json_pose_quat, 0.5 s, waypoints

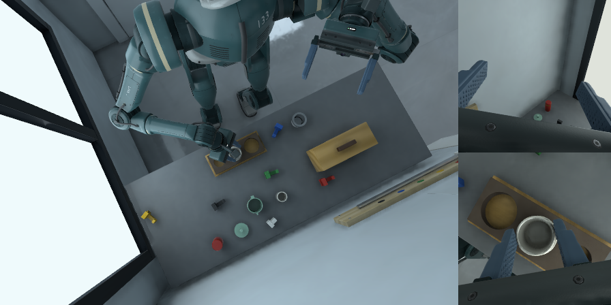R 383 -105 79, 30 37 -88, 77 -64 -1, 46. L 359 123 577, 76 -64 -7, -64 -74 -20, 110. Base. Camera 504 -159 1213, -11 3 -99, 33 94 -1
{"right": {"position": [0.383, -0.105, 0.079], "rotation": [0.108, -0.878, -0.409, -0.223], "gripper": 0.046}, "left": {"position": [0.359, 0.123, 0.577], "rotation": [0.166, 0.658, -0.320, 0.661], "gripper": 0.110}, "base": [0.000, 0.000, 0.000]}

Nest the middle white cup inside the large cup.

{"right": {"position": [0.382, -0.105, 0.059], "rotation": [0.106, -0.878, -0.410, -0.226], "gripper": 0.036}}
